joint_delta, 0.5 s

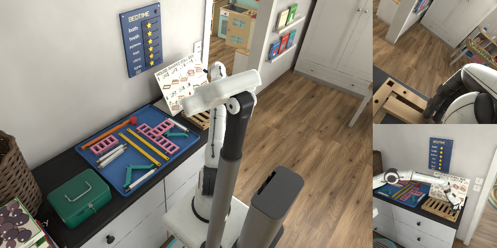R joints 54 60 45 -51 61 43, 487 -730 70, -4 -1 -100, -14 -99 2, 4, tips 21 53 176, 34 75 178, 9 80 178, -15 60 79, -31 60 72. Torso joints 571. Base. Camera -239 529 1086, 48 -57 -67, -75 -66 2

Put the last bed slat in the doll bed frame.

R497511492493503503496t502511497i498496498m500494497r500500500l501500500 B500500500
